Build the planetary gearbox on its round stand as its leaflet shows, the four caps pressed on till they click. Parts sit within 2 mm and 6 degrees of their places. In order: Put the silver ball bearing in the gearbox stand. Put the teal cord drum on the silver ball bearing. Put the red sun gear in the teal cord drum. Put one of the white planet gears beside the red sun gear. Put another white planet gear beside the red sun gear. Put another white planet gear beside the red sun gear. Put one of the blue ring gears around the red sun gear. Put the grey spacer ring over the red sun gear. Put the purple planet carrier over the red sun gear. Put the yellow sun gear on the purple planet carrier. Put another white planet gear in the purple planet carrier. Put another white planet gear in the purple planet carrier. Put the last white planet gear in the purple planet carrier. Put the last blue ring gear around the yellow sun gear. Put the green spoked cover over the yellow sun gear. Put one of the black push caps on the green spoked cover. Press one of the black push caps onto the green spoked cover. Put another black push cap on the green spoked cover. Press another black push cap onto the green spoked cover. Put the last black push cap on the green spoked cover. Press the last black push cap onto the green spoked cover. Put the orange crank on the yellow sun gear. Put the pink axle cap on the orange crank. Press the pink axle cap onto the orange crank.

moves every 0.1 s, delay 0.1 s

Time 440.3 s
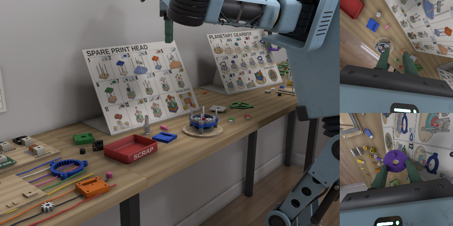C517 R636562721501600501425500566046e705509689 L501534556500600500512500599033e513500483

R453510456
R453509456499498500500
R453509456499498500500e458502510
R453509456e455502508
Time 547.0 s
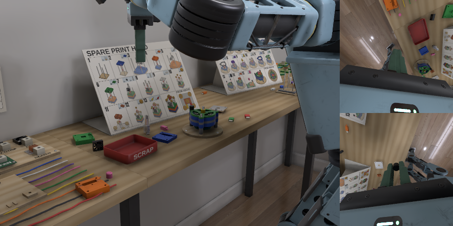C517 R595531610500600501597500477015e664504638 L484533458500600500484500599000e514506393

R460500450499491500500e408507514
R460500448500491500500e414491503 L500500500
R461501448499491500500e424478493
R461503449500491500500e431471486
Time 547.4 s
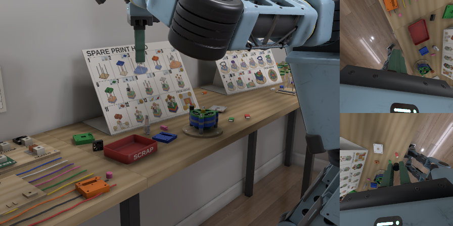C517 R577531588501600501600499490015e624507645 L484534458500600500484500599000e514506393

R461509450499491500500e433481479
R463519453499490500500e436498475
R465529456499490501500e443511474
R469539461499490501500e453520474
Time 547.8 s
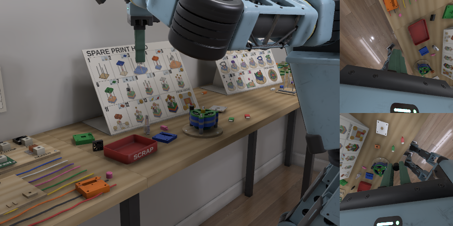C517 R561537568502600501600498504015e594499637 L484534458500600500483500599000e514506393

R472546466499490501500e462526476
R476552470499491501500e470531478
R478555473499491500500e475534479
R479554475499491501500e480532479
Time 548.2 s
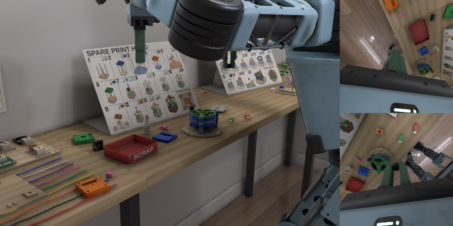C517 R550557553501600501598498518015e576509626 L484534458500600500483500599000e514506393

R480555476499492501500
R483546479499493501500
R486536484499494500500
R492521491
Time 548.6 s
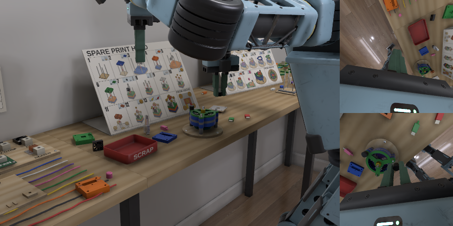C517 R542578543501600500596499529015e568522616 L484534458500600500483500599000e514506393

R497508497
L500500500
hold
R500501501
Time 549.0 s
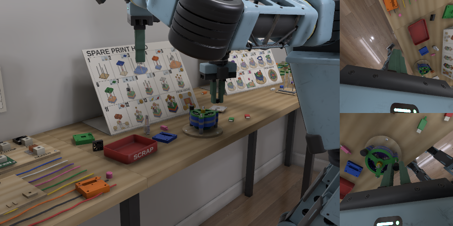C517 R541581542501600500595499531015e567525614 L484534458500600500483500599000e514506393

R500508501
R500515501
R500512501
R499504500500499501500
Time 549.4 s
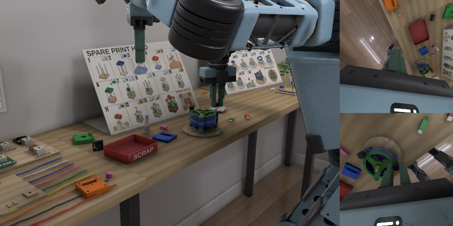C517 R541586542502600500595499531015e567527614 L484534458500600500483500599000e514506393

hold
hold
hold
R500502500
R500504500
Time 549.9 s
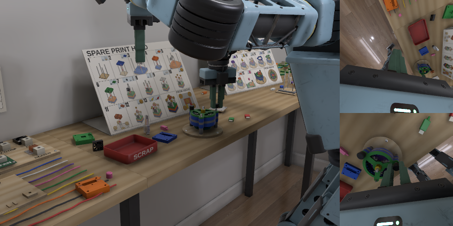C517 R540586542501600500595499531015e567527614 L484534458500600500483500599000e514506393

R500506500
R500506500
R500505500
hold
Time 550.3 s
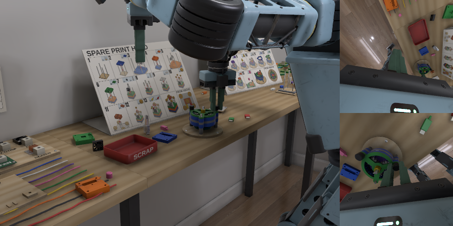C517 R540588542501600500595499531015e568528614 L484534458500600500483500599000e514506393

hold
R500500500
R500500500501501500510
R500500500501500500508
R500499500500500500500
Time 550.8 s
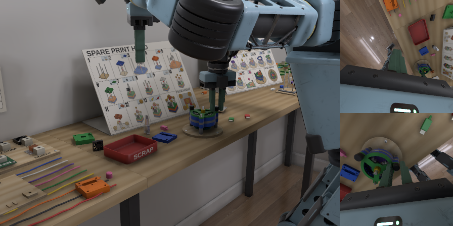C517 R540588542501600501595499531024e567528613 L484534458500600500483500599000e514506393

hold
R500499501
R500493500
R500487500
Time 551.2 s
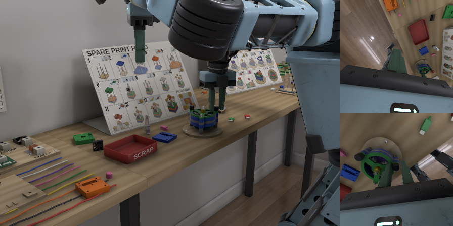C517 R540588542501600500595499531023e567528613 L484534458500600500483500599000e514506393

R500490500
hold
hold
R500500500500500500477
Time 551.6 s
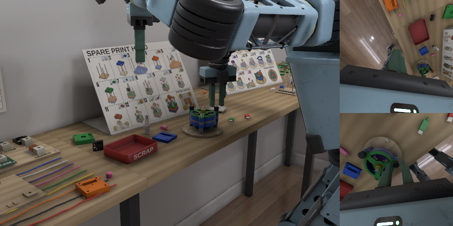C517 R540585542501600500595499531023e567526614 L484534458500600500483500599000e514506393

hold
hold
hold
R500503500
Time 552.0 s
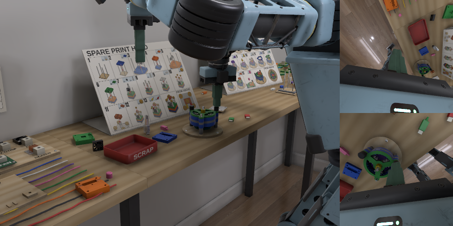C517 R540585542501600500595499531000e567526614 L484534458500600500483500599000e514506393

R500505500
R500507500
R500509500
R500512500
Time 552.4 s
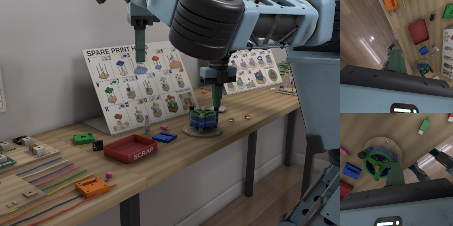C517 R540585542500600501595500531000e567527614 L484534458500600500483500599000e514506393

R500515500
R500516500
R500517500
R500518500
hold
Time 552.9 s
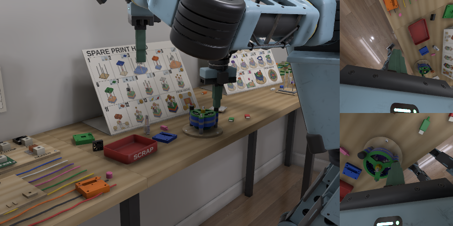C517 R540585542500600501595500531000e567527614 L485534458500600500483500599000e514506393

R500519500
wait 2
R501509501
R501501501
R501494501
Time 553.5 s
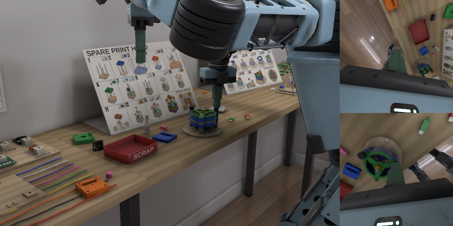C517 R540585542500600501595499531000e567527614 L484534458500600500483500599000e514506393

R501488500
R500484499
R500487499
R499493500
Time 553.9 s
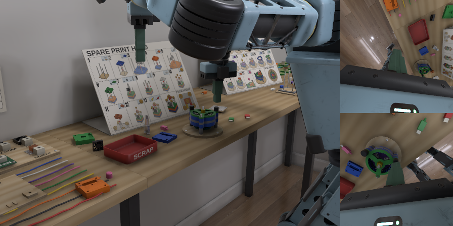C517 R541580542500600501595499531000e567525614 L484533458500600500483500599000e514506393

hold
R500500500
hold
R501500502500500500510
R505500516500501500506
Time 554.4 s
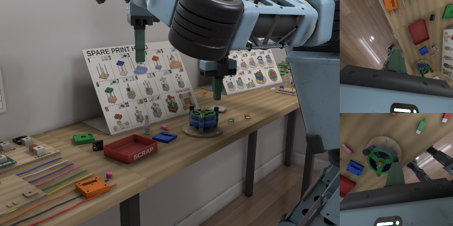C517 R540579542501600500595499531000e567524614 L484533458500600500483500599000e514506393

R511500533500502500508
R516500548500504500500
R519501557500504500506
R520501560500504500500
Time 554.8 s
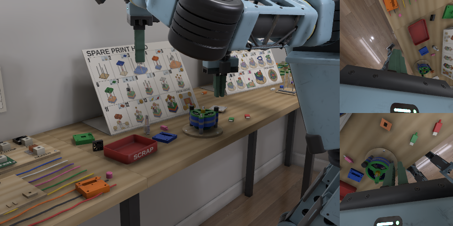C517 R545579555500600501596500528008e576523624 L484534458500600500483500599000e514506393

R521500561500504500505
R521500561500505500500e563489530
R520500561500505500504e563488523
R520500561500505500500e562489516
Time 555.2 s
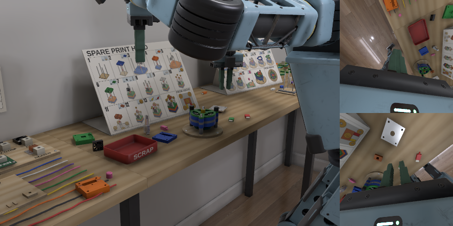C517 R554579581500600500598500522016e603520640 L484534458500600500483500599000e514506393

R520500561500504500504
R520500561501504500500
R519500560501504500503
R517500551500504500500
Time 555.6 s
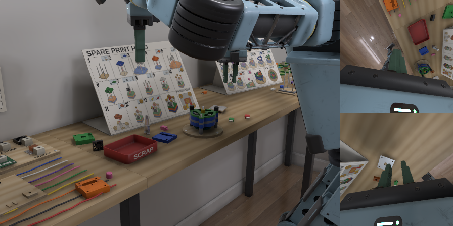C517 R563579607500600500599500515024e629515645 L484534458500600500483500599000e514506393

R513500539500503500500
R507500522
R502500507501501499500
hold
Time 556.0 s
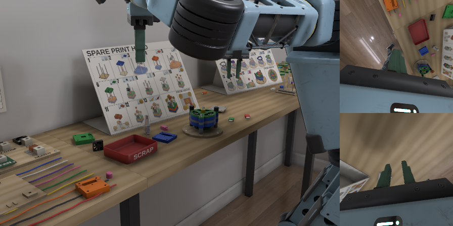C517 R569578624499600500599501511027e642513644 L484534458500600500483500599000e514506393

hold
hold
B500498499
B501494497
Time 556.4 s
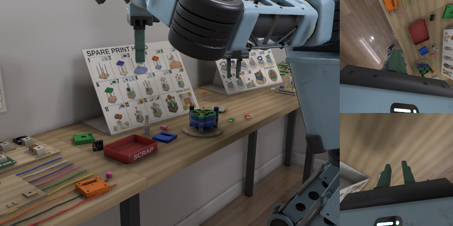C517 R569578624500600500599500510027e642514644 L484534458500600500483500599000e514506393

B502489494
B502485491
B502481489
R501501501 B503478487
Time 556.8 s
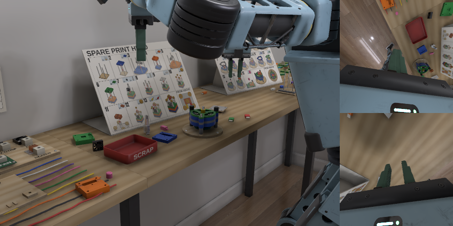C517 R572578629500600500600500509027e645514648 L485534464500600500485500599000e514506399

B503474485
B503471483
B504468481
B504466480
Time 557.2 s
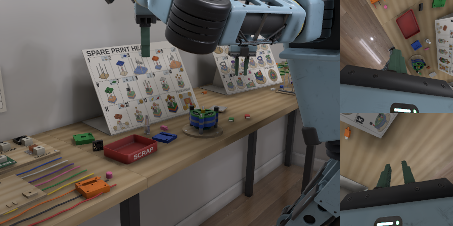C517 R581579641500600500600500504027e655514657 L487534480500600500489500599000e513506414

B504465479
B504464478
B505462478
R500500500 B505461478
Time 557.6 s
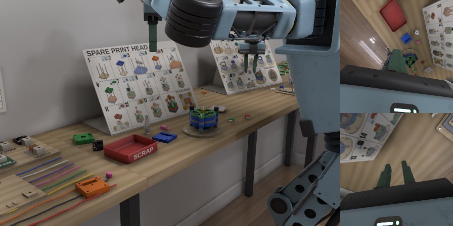C517 R595579658500600500600500498027e670514668 L491534503500600500496500600000e512506435

B504462477
B504463477
B504464479
B504465480
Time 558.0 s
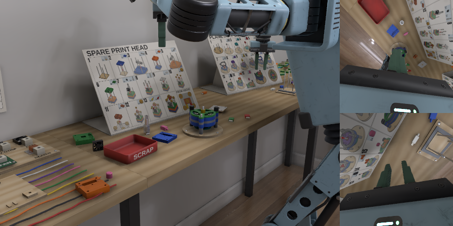C517 R611579675500600500600500491027e687514680 L497534528500600500503500600000e513506458

B504468481
B504470482
B503473484
B503476486
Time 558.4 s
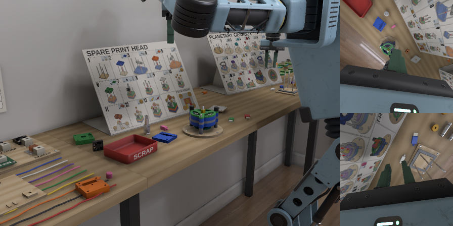C517 R626579688500600500599500485027e702514689 L503534548500600500508500600000e515506477

B503480488
B502484491
B501488493
B501492495
